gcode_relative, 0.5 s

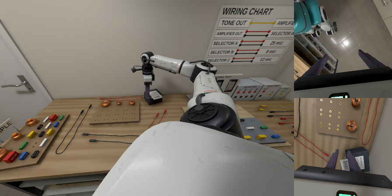R 363 -611 969, 1 -1 -100, 50 -87 1, 36. L 270 330 1142, 0 0 -100, 0 100 0, 128. Base. Head -64 35. Camera 108 -80 1358, 36 -74 -57, -90 -44 0

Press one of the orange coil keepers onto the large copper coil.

T1 G91 G1 X-112.8 Y-35.9 Z-0.3
